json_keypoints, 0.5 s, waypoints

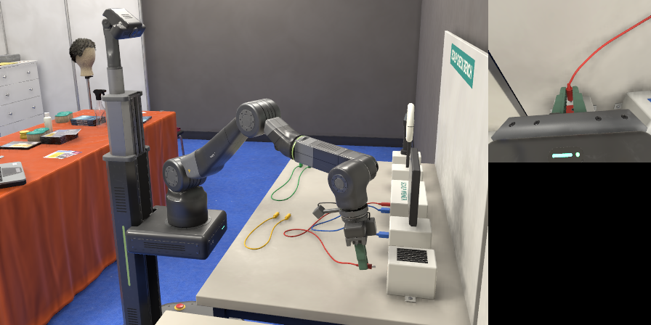R 687 -418 856, 19 1 -98, 3 100 1, 11. Base. Camera 711 -1619 1472, -25 93 -28, 97 25 -3
{"arm": {"points": [663.7, -418.6, 973.4, 686.2, -433.6, 855.5, 687.1, -402.3, 855.8]}, "base": [0.0, 0.0, 0.000]}

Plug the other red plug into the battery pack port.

{"arm": {"points": [675.9, -419.2, 969.4, 699.0, -428.8, 851.6, 699.5, -408.8, 851.8]}, "base": [-0.1, -0.2, 0.000]}
